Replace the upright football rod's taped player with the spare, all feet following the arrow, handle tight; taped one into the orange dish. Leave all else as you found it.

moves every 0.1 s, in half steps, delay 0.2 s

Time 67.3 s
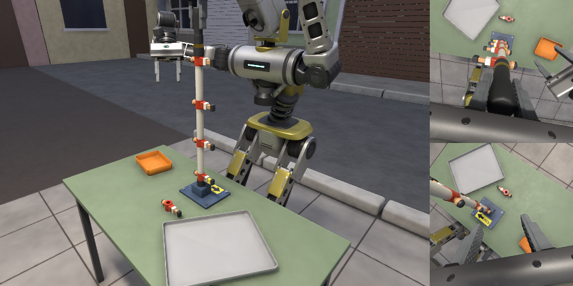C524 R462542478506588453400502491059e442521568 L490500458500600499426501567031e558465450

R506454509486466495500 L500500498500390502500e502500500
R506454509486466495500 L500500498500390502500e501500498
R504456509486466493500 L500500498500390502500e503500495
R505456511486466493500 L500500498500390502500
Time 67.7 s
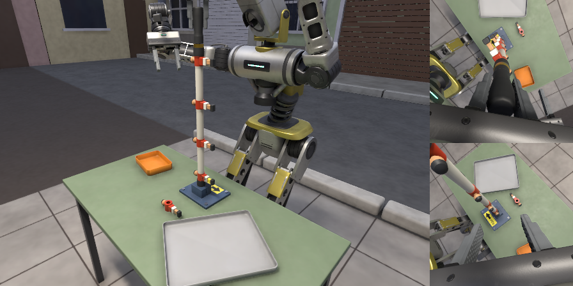C524 R463531480522582448406503465059e443522571 L490500458501600500400501491031e558465450

R507454511486466495500 L500500498500392502500
R506456509486468495500 L500500498498398500500
R504466507488474495500 L500500498498436500500
R501478506493482496500
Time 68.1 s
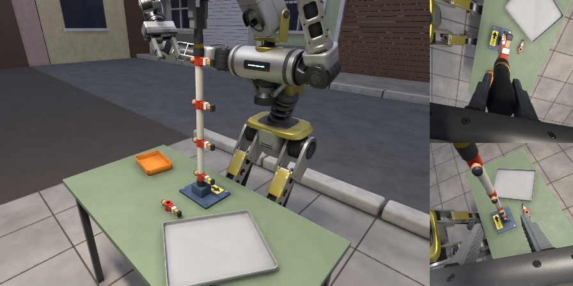C524 R464521482540575447419502441059e442522570 L490500458501600501439501421031e559464451

R501488504496490499500
L500500498498500500500
hold
hold
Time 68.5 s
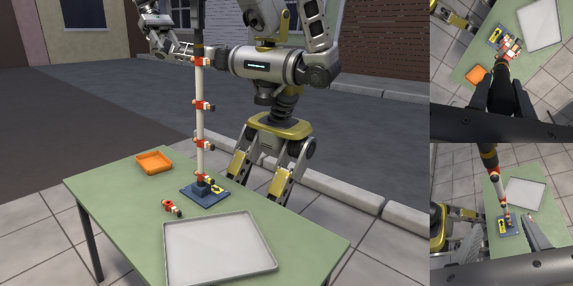C524 R464516484549571449429500430059e442522568 L490500458500600501464501407031e559464454

L500500498498546500515
L500500498498592500500
L500500498500606500500
L502500500500606500500
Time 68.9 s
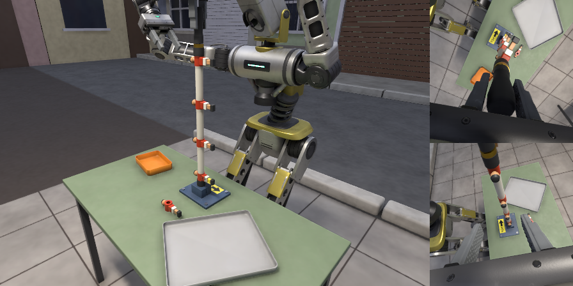C524 R464516484549571449429499430059e442522568 L490500458500600500443500418046e559464452

L500500500500608502500
L500500500500608500500
L500500500500608500500
L500500500500608500500
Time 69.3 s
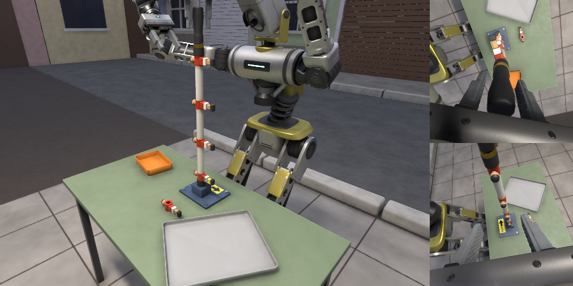C524 R464516484549571449429499430059e442522568 L490500458500600500401500486046e557467445

L500500500500608500500e491512482
L500500500500608500500
L500500500500606500500
L500502500500606500500
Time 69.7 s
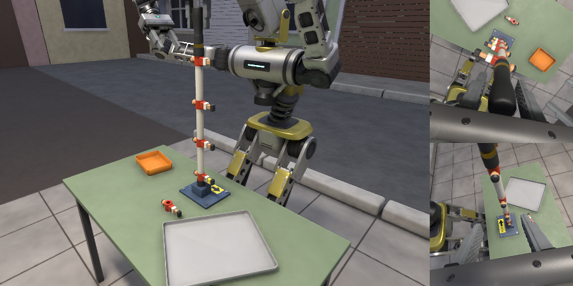C524 R464516484549571449429499430059e442522568 L490500458500600500416500555046e555470440

L500500500500608500500
L500500500500608500500e494508493
L500500500500608500500e500502498
L500500502500608500500e502498501
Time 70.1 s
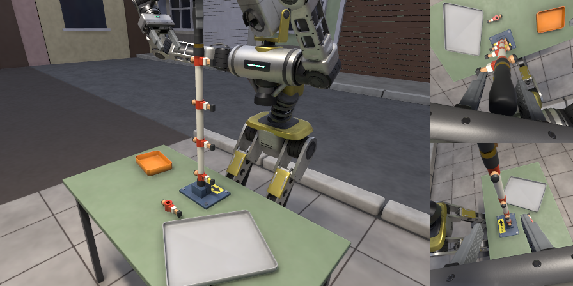C524 R464516484549571449429499430059e442522568 L490500458500600500493500600046e552474436

L500500500500608500500e500500500
L500500500500608500500e500500500
L500500500500608500500e500498502
L500500500500608500500e500500498
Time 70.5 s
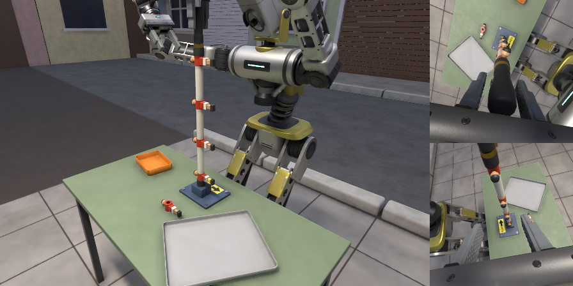C524 R464516484549571449429499430059e442522568 L490500458500600500560500580046e552474436

L500500500500608500500e498502499
L500500500500608500500e498504499
L500500500500608500500e500500500
L500500500500608500500e498500499
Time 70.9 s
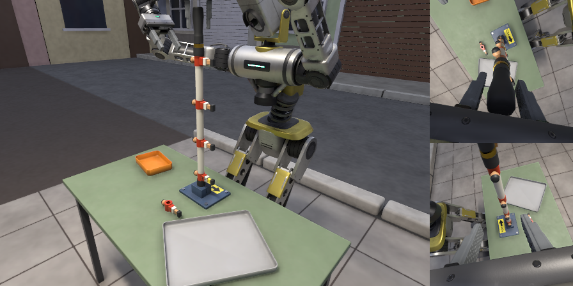C524 R464516484549571449429499430059e442522568 L490500458500600500600500500046e552474435

L500500500500608500500e498500500
L500500500500608500500e500498502
L500500500500608500500e498500500
L500500500500592500474
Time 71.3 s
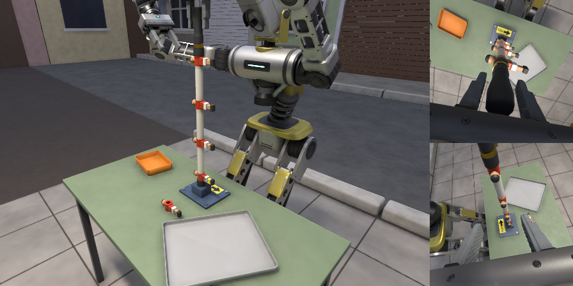C524 R464516484549571449429499430059e442522568 L490500458500600500568500427046e552474435

L500500500500516500500
L500500500500434498500
L501500498500396498500e513480518
L501500498500390498500
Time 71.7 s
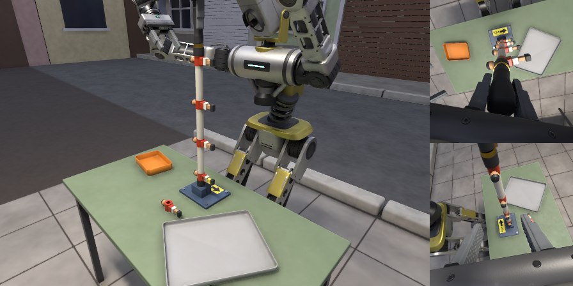C524 R464516484549571449429499430059e442522568 L490500458500600501539501408031e551475435

L501500498500390498500
L501500498500388498500e514484523
L501500498500388498500
L501500498500390498500
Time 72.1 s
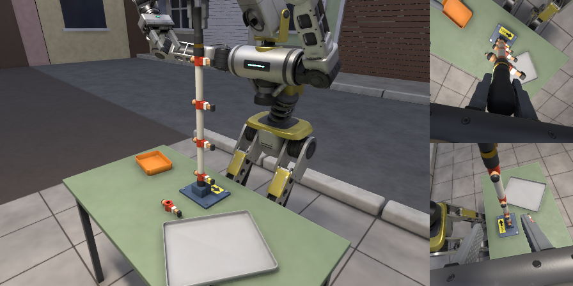C524 R464516484549571449429499430059e442522568 L490499458500600501594501466031e554471438

L501500498500390498500e511484526
L501500498500390498500
L501500498500390498500
L501500498500390498500e508488531
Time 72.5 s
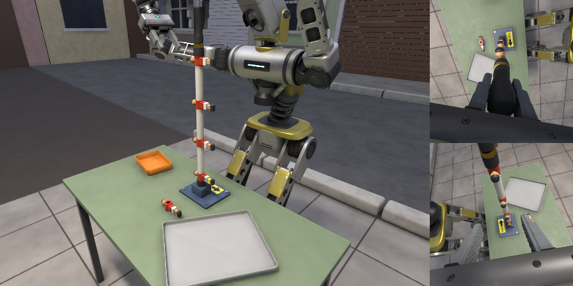C524 R464516484549571449429499430059e442522568 L489499458499600500589501546031e557468443

L501500498500390498500
L501500498501390498500e501498512
L501500498502390500500e500502498
L501500498502390500500e499502494
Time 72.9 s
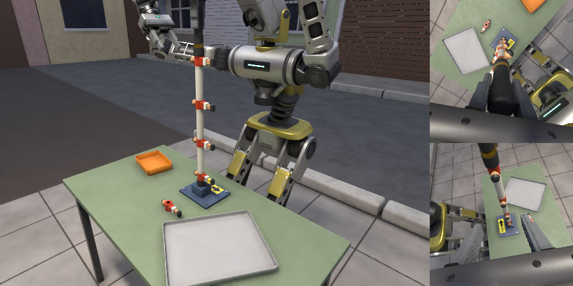C524 R464516484549571449429499430059e442522568 L489499458499600500525501597031e559465450

L501500498502390500500e499502494
R501500498 L501500498502392500500e500500498
L501500498502392500500e500500498
L501500498502390500500e499500496
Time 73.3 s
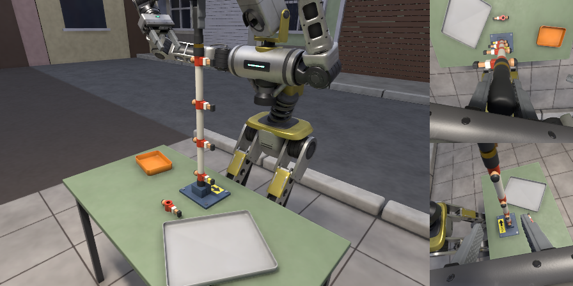C524 R464516484549571449429499430059e442522568 L490499458500600499446501584031e558465449

L501500498500390500500e501502494
L501500498500390502500e501500498
L501500498500392502500e502500500
L500500498500392502500e501500498
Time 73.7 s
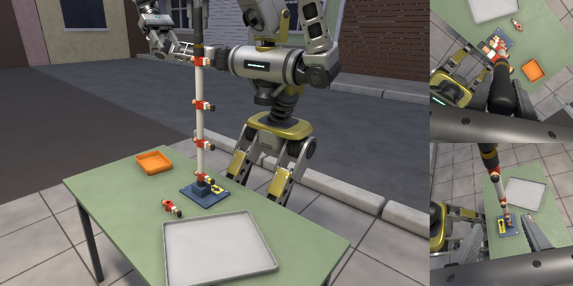C524 R464516484549571449429499430059e442522568 L490499458500600500401501517031e558465449

L500500498500390502500
L500500498500390502500e503496503
L500500498500392500500
L500500498500398500500
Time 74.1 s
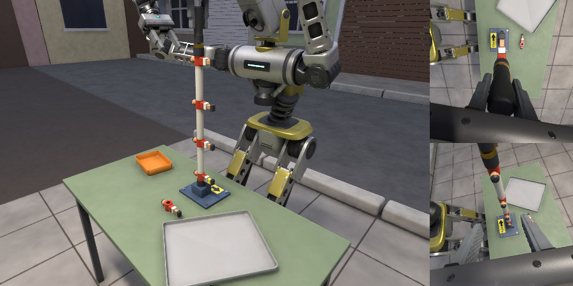C524 R464516484549571449429499430059e442522568 L490499458501600500421500438031e558465450

L501500498498436500500
L501500498498478500500
hold
hold
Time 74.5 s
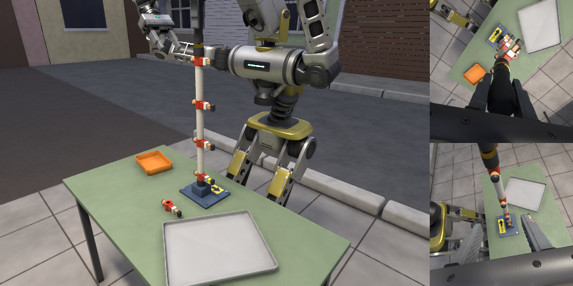C524 R464516484549571449429499430059e442522568 L490499458500600500469501405031e559464453

L500500498498546500515
L500500498500592500500
L500500498500610500500
L500500500500610500500
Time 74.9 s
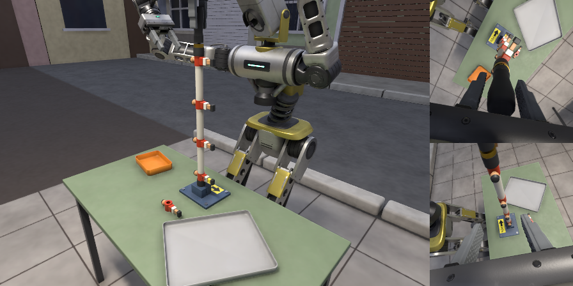C524 R464516484549571449429499430059e442522568 L490499458500600500448500415046e559464452

L500500500500608500500
L500500500500608502500
L500500500500610502500e495510481
L500500500500610500500
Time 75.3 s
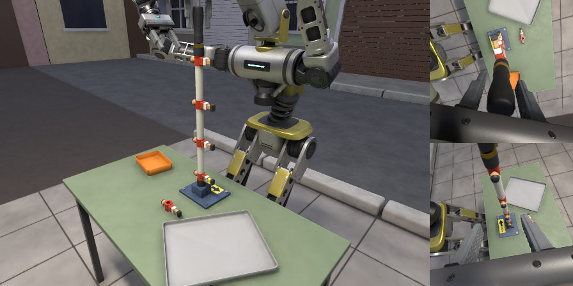C524 R464516484549571449429499430059e442522568 L490499458500600500402500481046e557467445

L500500502500608500500
L500500500500608500500
L500500500500610500500
L500500500500610500500
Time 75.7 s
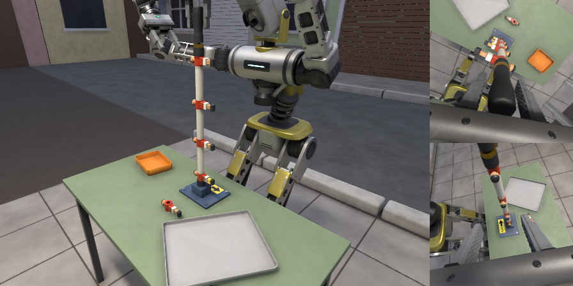C524 R464516484549571449429499430059e442522568 L490499458500600500420500560046e555470440

L500500500500608500500e490512486
L500500500500608500500e499502494
L500500500500608500500e500500498
L500500500500610500500e500502500
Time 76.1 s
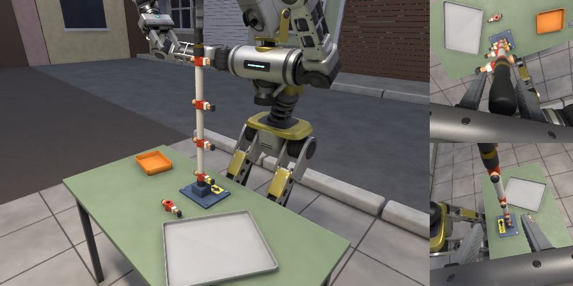C524 R464516484549571449429499430059e442522568 L490499458500600500490500600046e552474436

L500502500500610500500e502500501
L500500500500608500500e500500500
L500500500500608500500e500500500
L500500500500610500500e500502498
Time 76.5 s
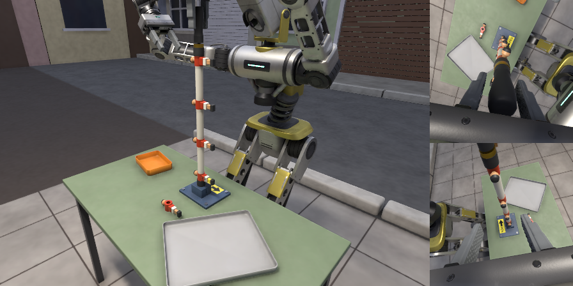C524 R464516484549571449429500430059e442522568 L490499458500600500567500574046e552474436

L500500500500610500500e500500500
L500500500500608500500e500498502
L500500500500608500500e500502500
L500500500500610500500e500500500
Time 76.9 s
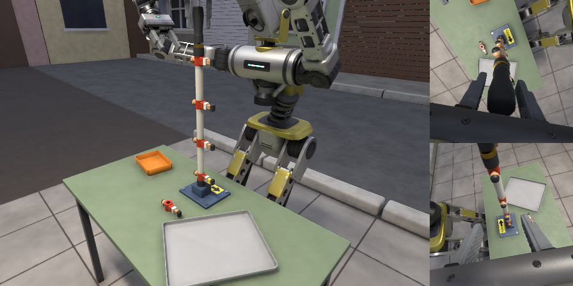C524 R464516484549571449429499430059e442522568 L490499458500600500600500501046e552474436

L500500500500610500500
L500500500500610500500e498500499
L500500500500610500500
L500500500500594500474e493508496
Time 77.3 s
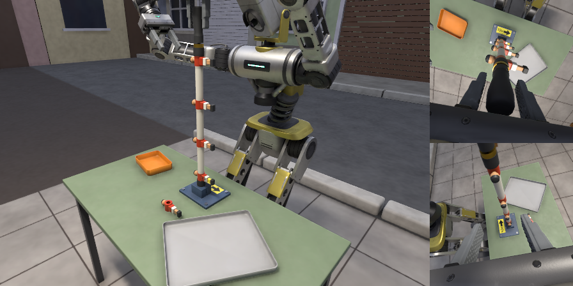C524 R464516484549571449429499430059e442522568 L490499458500600500568500427046e552474435

L500500500500516500500
L501500498500434498500
L501500498500398498500
L501500498500390498500e515480519
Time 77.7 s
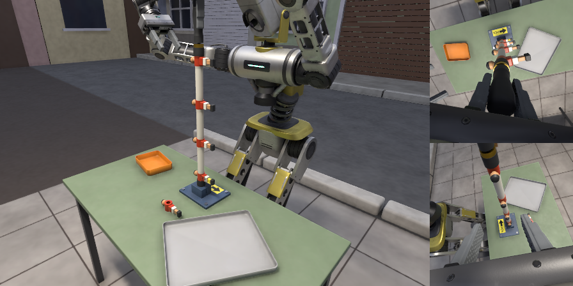C524 R464516484549571449429499430059e442522568 L490499458500600501538501408031e551475435

L501500498500388500500
R500500500 L501500498498388499500
L501500496500388498500
L501500498500388500500e512482524
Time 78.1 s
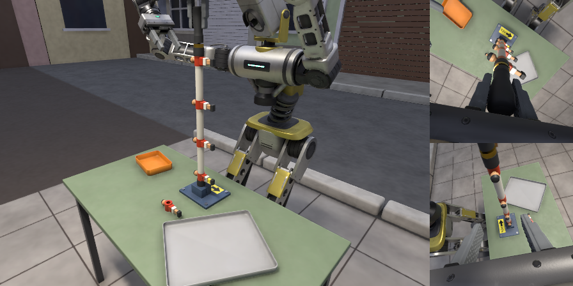C524 R464516484549571449429499430059e442522568 L490499458500600500593500464031e554471438

L501500498500390498500
L501500498500390498500
L501500498500390498500e509484529
L501500498500390498500
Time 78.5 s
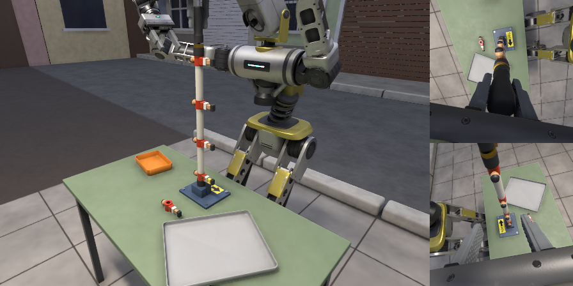C524 R464516484549571449429499430059e442522568 L489499458499600500589500545031e556468443

L501500498500390498500
L501500498500390500500e504496516
L501500498500390500500e501500504
L501500498502390500500e498502499
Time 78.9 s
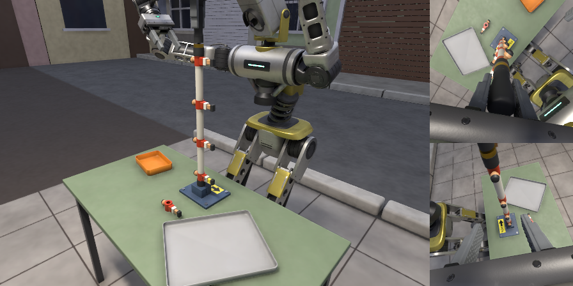C524 R464516484549571449429499430059e442521568 L489499458500600500527500596031e558465449

L501500498500390500500e500500500
L501500498502390500500e500500500
L501500498502390500500e500500498
L501500498500390500500e501500496
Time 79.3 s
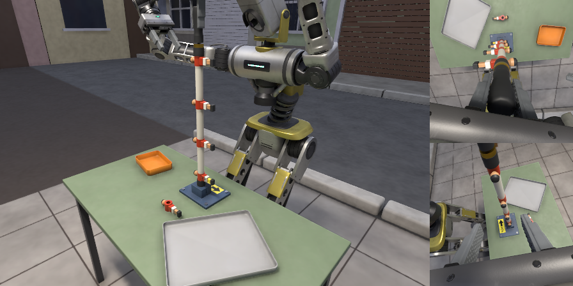C524 R464516484549571449429499430059e442522568 L490499458500600500447500585031e558465449

L501500498500392500500e501500498
L501500498500392500500e500500500
L500500498500390500500e502500501
L500500498500390500500e502500501
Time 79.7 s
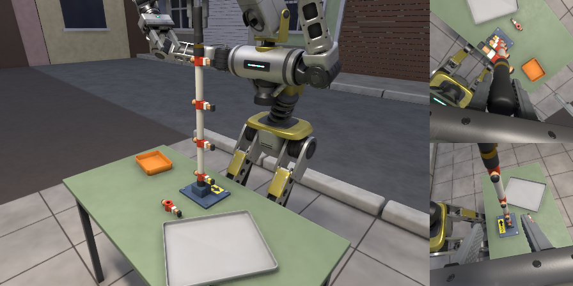C524 R464516484549571449429499430059e442522568 L490499458500600500402500518031e558465449

L500500498500390502500e502498501
L500500498500390500500
L500500498500392500500
L500500498500398500500
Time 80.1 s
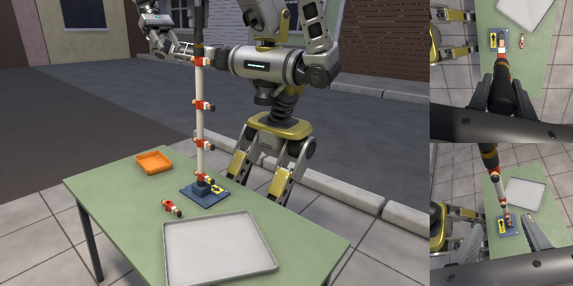C524 R464516484549571449429499430059e442522568 L490499458501600500420501439031e558465450

L500500498500436500500
L500500498498478500500
hold
hold
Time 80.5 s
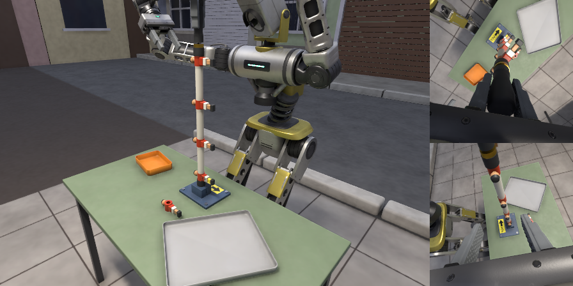C524 R464516484549571449429499430059e442522568 L490499458500600500468501405031e559464454

L500500498500546500515
L500500498500592500500
L500500498500608500500
L500500500500608502500
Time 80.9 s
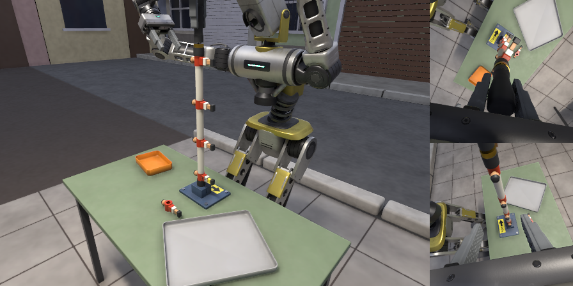C524 R464516484549571449429499430059e442522568 L490499458500600501447501415045e559464453

L500500500500608502500e496508476
L502500500498610500500
L500500502498610500500
L500500500500608500500
